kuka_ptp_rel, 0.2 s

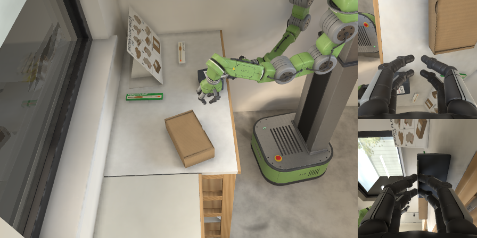R joints -38 -34 9 104 64 42 98, 458 -82 75, 100 7 0, 0 0 -100, 0, tips 19 -5 147, 18 7 147, -18 7 147, -18 -6 147. L joints 1 12 59 45 65 -137 -122, 611 156 150, 14 -20 -97, 99 5 13, 13, tips 18 15 146, 18 -14 147, -18 -14 147, -18 14 147. Torso joints 711. Base. Camera 844 1216 1302, -5 -64 -76, -98 18 -8

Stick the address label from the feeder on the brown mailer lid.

R: PTP_REL {A1 -0.04, A2 -0.13, A3 0.11, A4 0.17, A5 0.18, A6 0.00, A7 -0.23}
R: SET_thumb({thumb_x 0.0, thumb_y 6.3, thumb_z -5.5})
R: SET_index({index_x 0.0, index_y -10.2, index_z -6.8})
R: SET_middle({middle_x 0.0, middle_y -10.1, middle_z -7.6})
R: SET_ring({ring_x 0.0, ring_y 9.9, ring_z -7.8})
L: PTP_REL {A1 0.00, A2 -0.11, A3 0.11, A4 0.05, A5 0.04, A6 -0.06, A7 0.05}
L: GRIP(13.1)
